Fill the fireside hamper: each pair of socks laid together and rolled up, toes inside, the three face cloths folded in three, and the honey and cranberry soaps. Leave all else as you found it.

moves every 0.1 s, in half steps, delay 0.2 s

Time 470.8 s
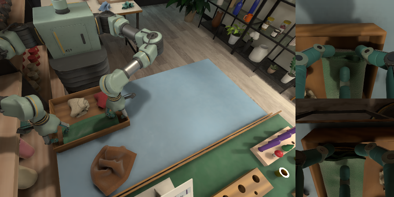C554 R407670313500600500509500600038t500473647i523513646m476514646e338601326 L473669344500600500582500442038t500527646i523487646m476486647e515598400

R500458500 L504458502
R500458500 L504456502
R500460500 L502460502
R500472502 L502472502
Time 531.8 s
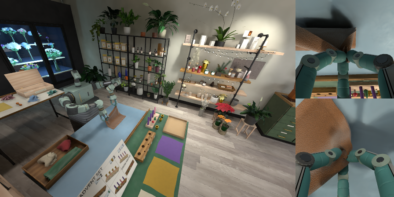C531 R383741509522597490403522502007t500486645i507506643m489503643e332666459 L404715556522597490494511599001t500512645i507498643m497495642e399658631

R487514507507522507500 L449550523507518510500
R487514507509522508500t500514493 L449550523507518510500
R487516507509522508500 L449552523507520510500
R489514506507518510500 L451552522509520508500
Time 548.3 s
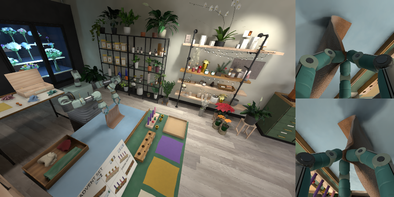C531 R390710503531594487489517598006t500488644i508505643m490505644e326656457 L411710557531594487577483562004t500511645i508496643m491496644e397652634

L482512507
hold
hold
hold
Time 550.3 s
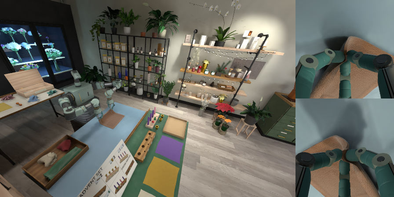C531 R364739513506600498485503599006t500488644i509506643m491505644e327675453 L386739567506600497578497562004t500511645i508496643m491496644e401669635

R532498487509500520500 L531498486507500521500
R537504486509500523500 L537504486509500523500
R539510486509500523500i486491491 L539510486509500523500
R539512486509500523500 L541512484509500523500t500487493
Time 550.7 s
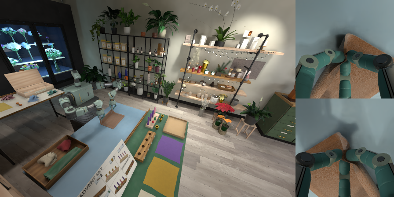C531 R370739511493600503486496599006t500488644i509506643m491505644e329675455 L391739565493600503578504562004t500511645i508496643m491496644e402669633

R537518486509500523500 L538518484509500523500
R534522486510500524500t500511494 L535522484509500523500
R532526487510500524500 L532526487510500524500
R532528487510500524500 L532528487510500524500
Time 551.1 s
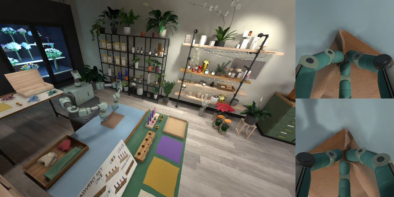C531 R377742509478597509487488598006t500488644i509506644m491505644e334676459 L398742562478597508577512563004t500511645i508496643m491496644e402672627

R532538487510500527500 L534538488512500525500
R531544488510500527500 L531544488510500527500
R520534491507500518500 L518534493507500518500
L508514497503500508500
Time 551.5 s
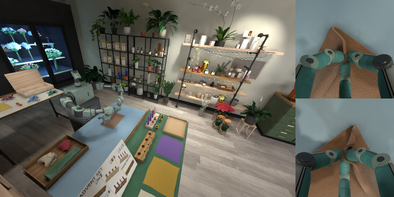C531 R382748506462591516490479597006t500488644i509506644m491505644e340680467 L404748560462591515574520564004t500511645i508496644m491495644e403676617

R497500500
L496496501
hold
hold
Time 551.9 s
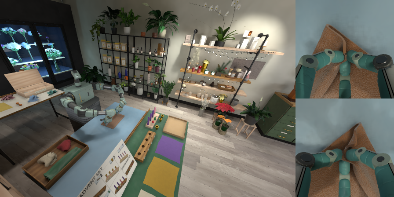C531 R384751505457588518491476597006t500488644i509506644m491505644e344683472 L406751559456588517573524564004t500511645i508495644m491495644e402679611

hold
hold
L497498500
hold
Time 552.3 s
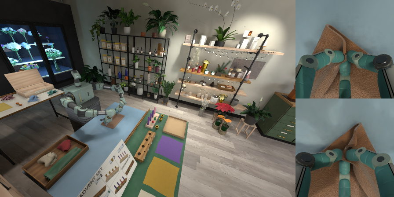C531 R385751505457589518491476597006t500488644i509506644m491505644e344683472 L406751559457589517573524564004t500511645i508495644m491495644e402679611

hold
R499498499t500509495i488493492m513493492 L500498500t500490494i487507492m514507491
R500498497500498503500t500502498i496497497m505498497 Lt500498498i496502497m505502497
R503498497t500494502i506503502m495503502 L503498500501500501500t500507501i506496502m495496501
R503498497t500491503i509505503m491506503 Lt500510502i510494503m491494502
R501498499t500491503i509505503m490506503 L501498501t500510502i510494503m490494502
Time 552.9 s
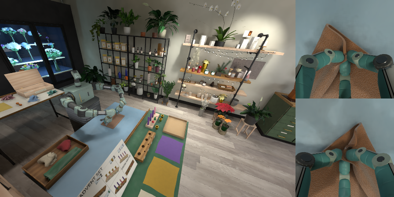C531 R385751505457588517491476597006t500488644i509506644m491505644e345683473 L406752559457589517573523564005t500511645i508495644m491495644e402679610

R500498497t500494501i507504502 L500498500t500506501m493496502
R501498499499500496500t500492500i508505501m492505501 L503496497499500496500t500508500i508495501m492495501
R504496499497500492500i506503500 L506496497497500492500i506496500
R506496497496500490500 L506496497496500490500
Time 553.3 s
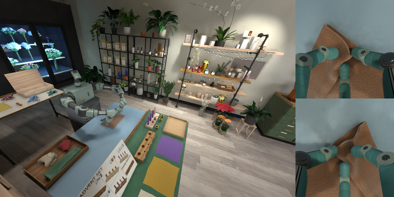C531 R386751505456588517490476597027t500478647i518511647m482511647e345683474 L407752559456588517573524564026t500522647i518490647m482490646e402680609

R506496497496500490500 L504496499496500490500
R506496497496500490500 L506496497496500490500
R506496497496500487500t500499500i501501500m499501500 L507494499494500489500t500501500i501499500m499499500
R508494494494500486500 L510494496494500486500
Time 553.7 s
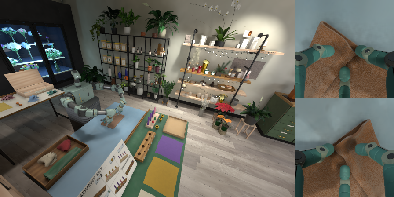C531 R387751504460590515489479597039t500472647i524514647m476514647e345682473 L408752558461591515574521564039t500528646i524486647m476486647e402679611

R510494496494500483500i501501500 L510494496494500483500i501500500m499500500
R513492496494500483500 L513494496494500483500
R514492494493500482500t500501500i499500500m501499500 L514492494493500482500i499501500m501501500
R521484490493500482500i499500500 L520484491493500482500t500499500i499500500
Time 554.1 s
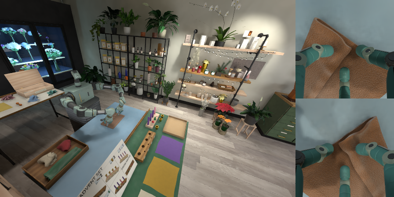C531 R389751503468594512487483598041t500471647i525514647m475515647e343681471 L411751557468594512576517563041t500529646i525485647m475485647e403678613

R527476490493500482500 L528476488493500482500
R532470487493500482500 L532470487493500482500
R532470487493500482500 L535470487491500480500
R534470486493500479500 L532470487491500480500
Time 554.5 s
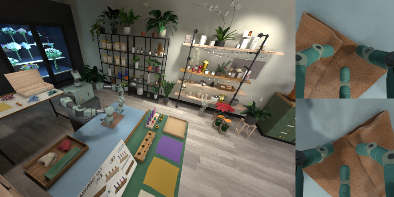C531 R394749501479597508486489598040t500472647i524514647m476514647e342679469 L415749555479597508577511563040t500528646i524486647m476486647e403676615

R532472487494500480500 L531470488493500482500
R520480491496500487500 L523478491496500487500
hold
R500496500
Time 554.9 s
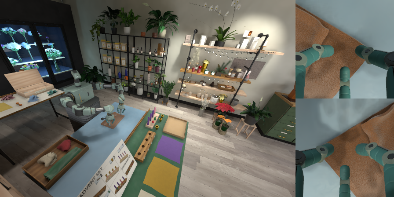C531 R400744499491599504485495599040t500472647i524514647m476514647e341676468 L422744553491600503578505562039t500528646i524486647m476486647e402672616

hold
hold
hold
hold
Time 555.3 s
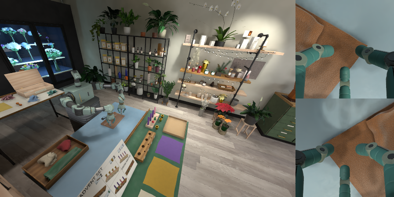C531 R402743498493600503485496599040t500472647i524514647m476514647e341675469 L424743552493600502578504562039t500528646i524486647m476486647e402672616

L496496501
hold
R496498501 L496496501
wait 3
R524518490497502492500 L524518490497500492500
R547536481494502486500 L547538481494500486500
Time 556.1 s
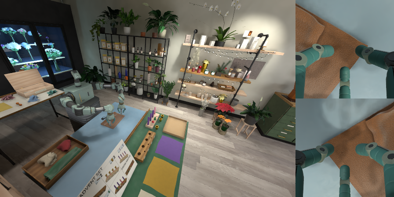C531 R402743498493600503485496599040t500472647i524514647m476514647e341675468 L423743552493600502578504562039t500528646i524486647m476486647e402672616

R547546481494502486500 L547548481496500487500
R527538490 L527538490
R510530496 L508530497
R503524500 L501524499
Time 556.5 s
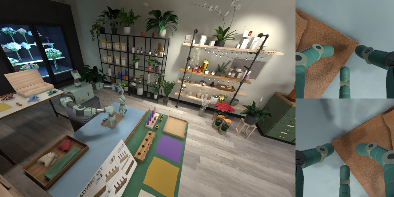C531 R408749496499600500485499599040t500472647i524514647m476514647e343679471 L430749550499600500578501562039t500528646i524486647m476486647e402675613

R500514500 L500516500
hold
hold
R497498500
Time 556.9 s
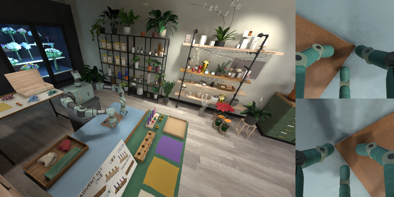C531 R410754495500600500486500599040t500472647i524514647m476514647e344683472 L431754549500600500578500562039t500528646i524486647m476486647e402679612

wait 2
R497500500 L497500500
R497502500 L497502500
R497504500 L497504500
R499504501 L497502500
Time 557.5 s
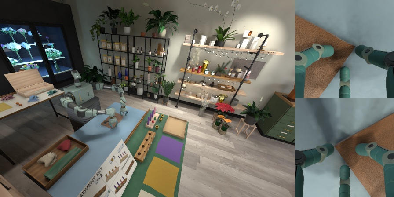C531 R410754495500600500486500599040t500472647i524514647m476514647e344683472 L431754549500600500578500562039t500528646i524486647m476486647e402679612

R497504503 L496504501
R496506501i500499500 L497504500
R497504500 Li501500500
Rm500500499 L499502501
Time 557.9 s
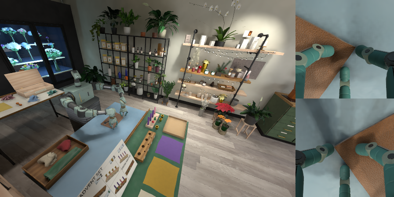C531 R410755495500600500486500599039t500472647i524514647m476514647e344683472 L431755549500600500578500562039t500528646i524486646m476486647e402680612

Ri501501501 L499504501
Rt500503500i498499501m502499500 Lt500497500i498501501m502501500
Rt500506498i493496498m508495497 Lt500495498i494503498m508504497
Rt500512495i485492494m516491493 Lt500489496i486508495m516509493
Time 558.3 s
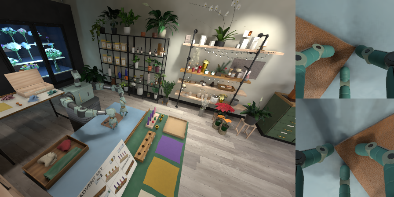C531 R410755495500600500486500599039t500472647i524513646m476514646e344684472 L431755549500600500578500562039t500528646i524486646m476486647e402680611

R499504499t500515494i482490491m519489491 Lt500485494i481511491m520512490
Rt500509497i489494495m511494495 Lt500489496i487508494m513508493
Rt500501501i499499501m502499501 L497500500t500496500i496503499m504502499
R496498501t500498502i502502503m498501503 Lt500501502i500500502m500499502
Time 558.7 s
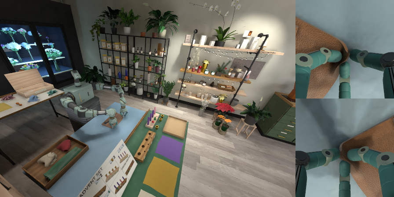C531 R410756495500600500486500599012t500484643i512507642m490506641e344684472 L431756549500600500578500562013t500517643i512493642m490494641e402680611

R496500501t500497502i503502503m497502503 L496500501t500503502i502498502m498498503
R497504500t500498502i503502503 Lt500502502i503498503m497497503
R497506500i504502503m497502502 L499502501t500502502m497497503
Rt500498502i505503503 L499502501t500502501i504497503m497497502
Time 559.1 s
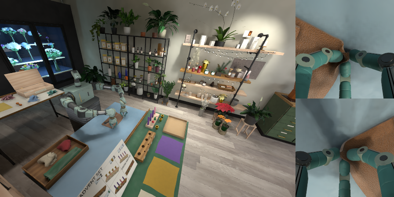C531 R410756495500600500486500599012t500483644i511506642m489506643e344684472 L431756549500600500578500562010t500516644i511494642m490495643e402680612

Lt500502501
R497504500m499501501 L497504500m499499501
Rt500497501i505503503m498502501 Lt500502501i505497503m498499501
Rt500495501i507504503m496503501 Lt500504502i507496504m496498502
Rt500494501m495503501 Lt500505502i508496504m494497502
R496504501t500495502i508504504m495503502 Lt500506502i508495504m494496502
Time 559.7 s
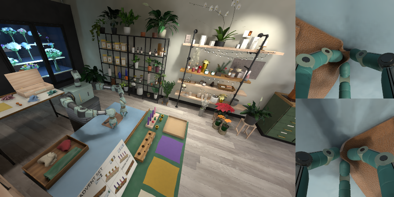C531 R410756495500600500486500599014t500483645i512507643m486508645e344684472 L431756549500600500578500562014t500517645i511493643m487493645e402680611

Rt500496502i508505504m495503502 Li509495504m494496502
Rt500500501i505503503m499501501 L497504503t500502501i505497503m498499501
Rt500504499i497499500m506496498 Lt500496499i499501500m505503498
R497504500t500511495i489494495m514492493 Lt500490497i492504497m512507495
Rt500514493i485491491m518489489 Lt500486494i486508493m518510490
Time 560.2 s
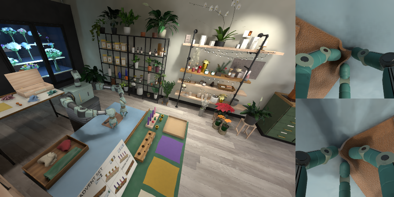C531 R410756495500600500486500599022t500480646i514508644m483510646e344684472 L431756549500600500578500562021t500520646i514492644m483490646e402680611

Rt500511495i487492493m514492492 L499502501t500488494i487508493m515509491
Rt500509496m513493493 Lt500490495i487508493m513508492
R497500500t500509496i489494494 Lt500490495m513507492
R497502500t500510496i488494494 L499502501
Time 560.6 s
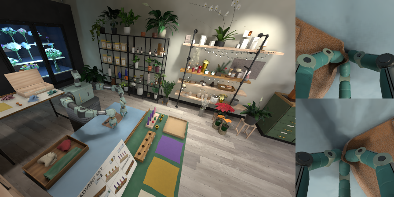C531 R410756495500600500486500599006t500487643i508504642m490505643e344684472 L431756549500600500578500562006t500513644i509495642m491496643e402681612

Rm513493492 Lm514507492
R497504500t500510495m514493492
R497504500t500510495
Rt500509496i489494494m513493493 Lm513506492
Rt500510495i488493493m513493492 L500504500
Ri487493493m514492492 Lt500489495m514507492
Rt500511494m514492491
Ri487493492 Li487508493
Rm515492491 Li486508492m514507491
L499502501
R497502500
hold
R497504500
L499504501
hold
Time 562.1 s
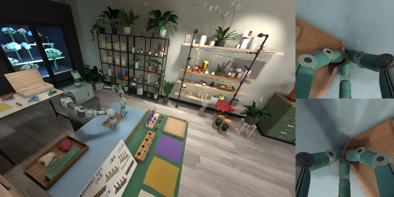C531 R410756495500600500486500599005t500488644i508504643m491505644e344684472 L431756549500600500578500562006t500513644i509495643m491496643e402681611

hold
R493478501 L494478503
R487456504 L490456504501498499500
R479442507499500496500 L480442509497498494500
R469444512497500492500 L469444512496500490500t500489494
R462448513496500487500 L463448514496500487500
R461452514494500486500 L462452513496500487500
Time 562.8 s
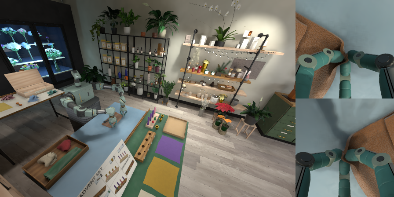C531 R409752495500600500486500599005t500488644i508504643m491505644e343680470 L431752549500600500578500562006t500512644i509495643m491496644e403677613

R458462515494500483500 L456462516494500486500
R452474517494500483500 L451474519493500482500
R446480520493500482500 L446480520491500480500
R444482523491500480500 L445482522493500479500
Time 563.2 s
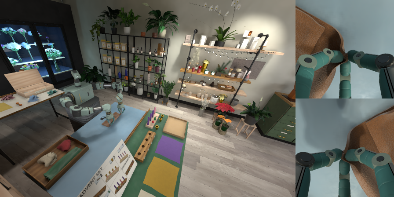C531 R402742498510599496486505599005t500488644i508504643m491505644e337675463 L424742552509600497578495563006t500512644i509495643m491496644e402671622

R444492523491500480500 L445492522493500479500
R442504522491500477500 L442502522493500479500
R442512522491500477500 L442510522491500477500
R444514520491500477500 L442514522491500477500
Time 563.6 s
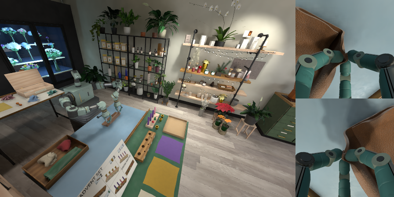C531 R393740502522597491487512598005t500487644i508504643m491505644e331673457 L415740556522597492577488563006t500513644i509495643m491496644e402669630

R451516519493500482500 L451518519491500480500
R458522517494500483500 L458522517494500483500
R463526514494500486500 L465526513494500486500
R466528514494500486500 L465528513494500486500
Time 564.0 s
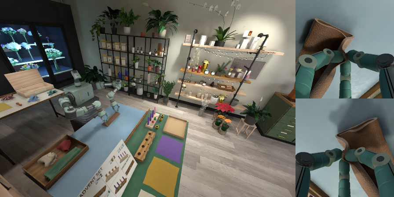C531 R384742505535593486489519598005t500487644i508504642m491505644e328675454 L405742559536592486575481564006t500513644i509495643m491496644e402670633

R469530512494500486500 L468532510496500487500e504522484
R475532512496500487500 L473532510496500487500e504522484
R483524506 L483524506e503514486
R492510503 L492510503
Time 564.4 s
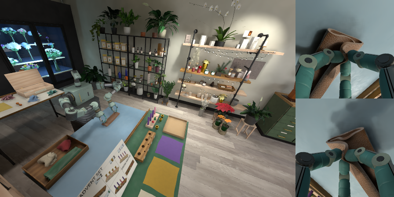C531 R378747508544588483491523597005t500487644i508504642m490505644e329678454 L400747561544588483573476565006t500513644i509495643m491496644e402674632

hold
hold
hold
hold
